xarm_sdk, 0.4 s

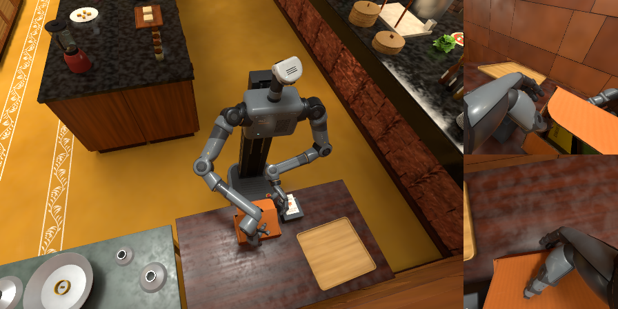R 598 -118 97, -39 58 -71, 66 -35 -66, 95, tips 17 -9 123, 29 102 125, 6 102 125, -13 40 66. L 480 -14 114, 71 -45 -54, -60 -79 -13, 50, tips 17 -13 124, 27 -80 125, 6 -79 125, -13 -40 64. Base. Camera 882 -341 1419, -52 8 -85, 13 99 2
right.set_servo_cartesian([597.7, -117.9, 96.6, -137.2, -14.4, 48.9])
right.set_gripper_position(839)
right.move_thumb(16.8, -8.9, 123.1)
right.move_index(28.7, 102.2, 124.8)
right.move_middle(5.6, 102.5, 124.8)
right.move_ring(-13.1, 40.1, 66.4)
left.set_servo_cartesian([479.9, -14.1, 114.3, -165.9, -56.5, -49.3])
left.set_gripper_position(447)
left.move_thumb(17.2, -12.8, 124.0)
left.move_index(26.6, -80.3, 124.9)
left.move_middle(5.6, -79.2, 124.8)
left.move_ring(-13.2, -40.5, 64.1)
base.move(0.0, 0.0, 0.0)

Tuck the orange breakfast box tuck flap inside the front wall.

right.set_servo_cartesian([596.6, -117.3, 95.1, -137.0, -14.5, 48.8])
right.set_gripper_position(838)
right.move_thumb(16.8, -8.5, 123.9)
right.move_index(29.1, 102.1, 125.1)
right.move_middle(5.6, 102.6, 124.8)
right.move_ring(-13.3, 40.2, 66.7)
left.set_servo_cartesian([463.2, 35.9, 153.4, -164.7, -56.1, -66.1])
left.set_gripper_position(484)
left.move_thumb(16.6, -11.5, 124.0)
left.move_index(26.9, -83.5, 124.4)
left.move_middle(5.6, -82.7, 124.0)
left.move_ring(-13.1, -40.0, 66.9)
